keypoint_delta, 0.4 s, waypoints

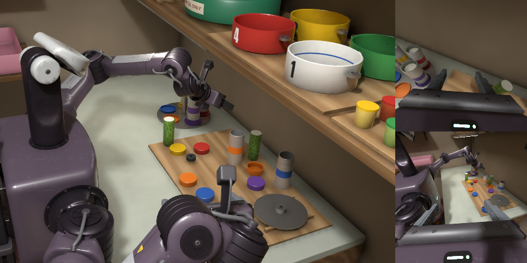R 31 501 620, -21 36 91, 98 0 22, 110. L 115 664 1355, 56 56 61, 73 0 -68, 69. Base. Camera 827, 3 50 87, 100 -5 0

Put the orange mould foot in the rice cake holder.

R500500499500500499500500499 L583488387493526457512527474 B500500500
